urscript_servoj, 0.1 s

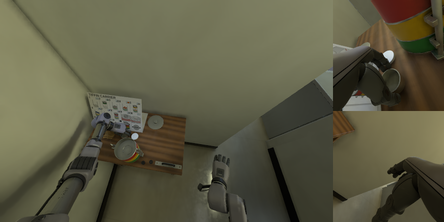R joints -29 12 132 159 54 -170, 362 -267 156, 25 -40 -88, 96 2 27, 96, tips 15 -12 123, 26 105 124, 5 106 125, -16 106 122, -40 102 103. L joints 26 26 50 61 -84 -100, 471 416 29, 0 0 -100, -22 98 0, 64, tips 15 -8 124, 24 -87 125, 5 -86 125, -11 -40 66, -27 -38 60. Torso joints 587. Base. Head 12 58. Camera 228 14 886, 53 11 -84, 21 -98 0
servoj([-0.4992, 0.2177, 2.3011, 2.7824, 0.9342, -2.9688]) # right
rq_move(0) # right
set_thumb([0.015, -0.012, 0.123]) # right
set_index([0.026, 0.105, 0.124]) # right
set_middle([0.005, 0.106, 0.125]) # right
set_ring([-0.016, 0.106, 0.122]) # right
set_little([-0.040, 0.102, 0.103]) # right
servoj([0.4535, 0.4610, 0.8692, 1.0647, -1.4649, -1.7433]) # left
rq_move(86) # left
set_thumb([0.015, -0.008, 0.124]) # left
set_index([0.024, -0.087, 0.125]) # left
set_middle([0.005, -0.086, 0.125]) # left
set_ring([-0.011, -0.040, 0.066]) # left
set_little([-0.027, -0.038, 0.060]) # left
set_torso([0.587])
set_base([0.000, 0.000, 0.0000])
set_head([0.2065, 1.0037])

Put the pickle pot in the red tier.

rq_move(101) # left
set_thumb([0.015, -0.012, 0.124]) # left
set_index([0.024, -0.083, 0.125]) # left
set_middle([0.005, -0.082, 0.125]) # left
set_ring([-0.011, -0.040, 0.067]) # left
set_base([0.000, 0.000, 0.0001])
